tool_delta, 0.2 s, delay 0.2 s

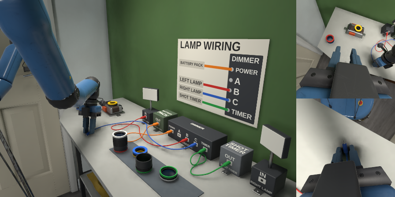R -291 432 909, -8 96 -25, -95 0 32, 24. L -474 173 1100, 53 70 48, 67 0 -74, 30. Base. Camera 448, -1 29 96, 100 2 0

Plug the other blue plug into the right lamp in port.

R500500500500500500476 L500500500500500500500 B500500500
